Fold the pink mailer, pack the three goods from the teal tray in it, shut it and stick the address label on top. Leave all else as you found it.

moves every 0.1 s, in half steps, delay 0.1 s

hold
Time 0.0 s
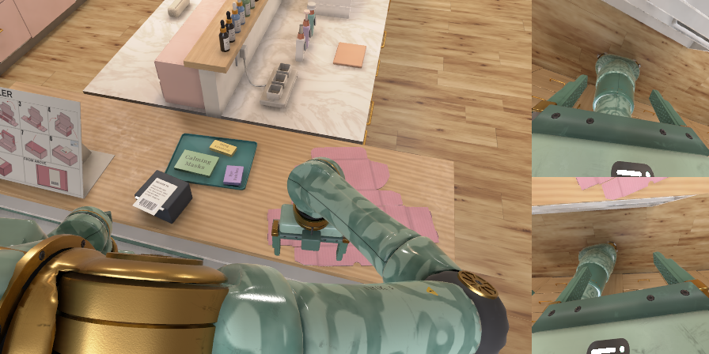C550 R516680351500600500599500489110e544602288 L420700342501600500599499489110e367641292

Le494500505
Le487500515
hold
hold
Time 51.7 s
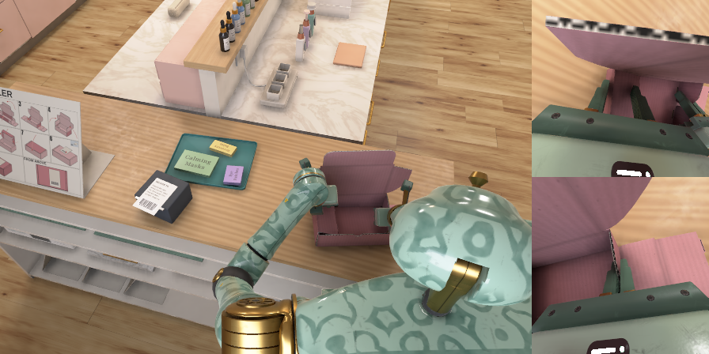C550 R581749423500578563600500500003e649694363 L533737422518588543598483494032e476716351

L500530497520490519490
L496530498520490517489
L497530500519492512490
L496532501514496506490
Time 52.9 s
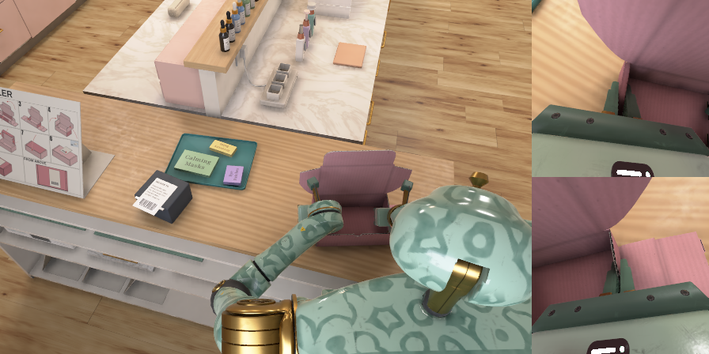C550 R581749423500578563600500500003e649694363 L530744422499577564600500501009e475720345

L501526501500500500505
L501534501503500500500
L501540501504500502500
L500536500
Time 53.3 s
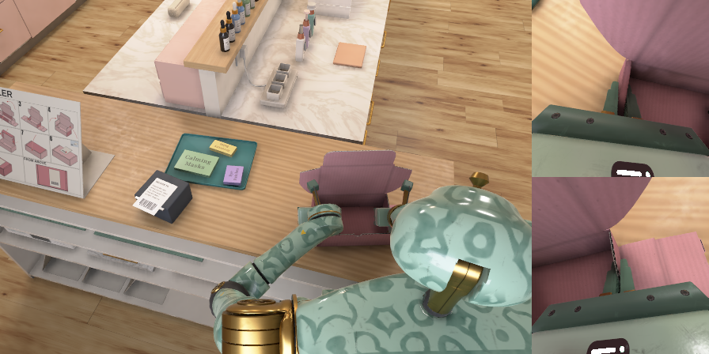C550 R581749423500578563600500500003e649694363 L530746422499575566600500502009e474721343

L500536500501500501500
L500540500503502500500
hold
L500534503506502500505
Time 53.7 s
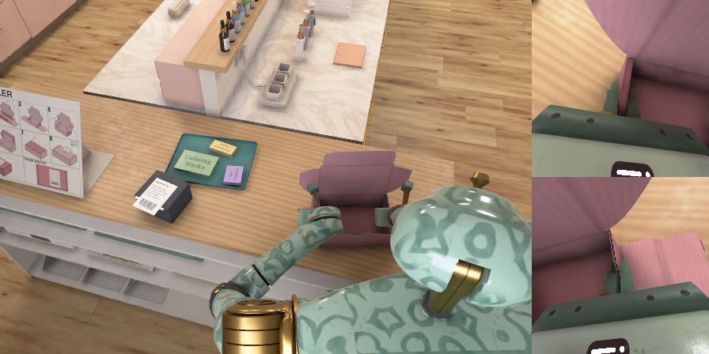C550 R581749423500578563600500500003e648694363 L530747422499576565600500502010e474721343

hold
hold
hold
hold
R499510499501498499490 L500520503501500499490
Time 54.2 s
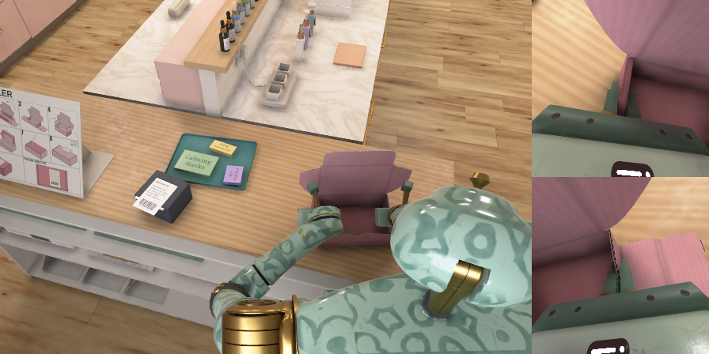C550 R581749423500578563600500500003e648694363 L530747422499576565600500502010e474721343

R499500499501498499513 L500510503497500500500
R499498499 L500508503
hold
L499508501500500500500
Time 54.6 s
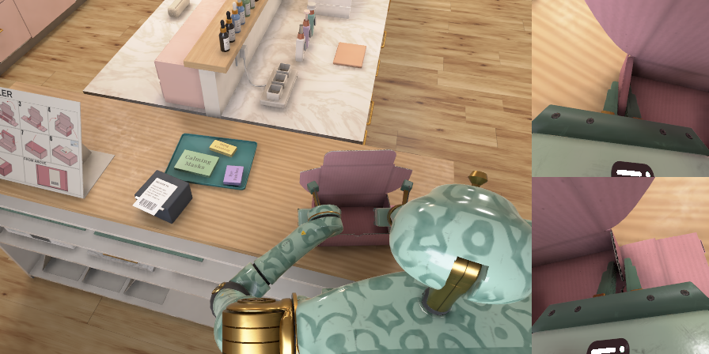C550 R581748423500578563600500501016e649694363 L530747422499577564600500501009e475721343

R500498503500500500500
R497480514496500501500
R495456524490500501500e492466524
R498430513480500499500
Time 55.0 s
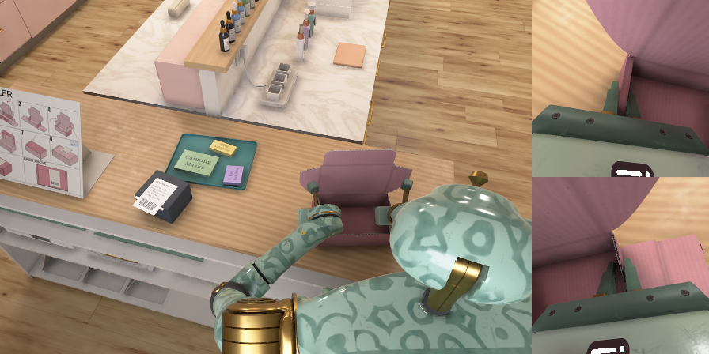C550 R581746424500578562600500501016e648693364 L530747422499577564600500501009e475721343

R506414497475500499500
R520432490476500500500
R539462492482500501500
R564488496483500499500
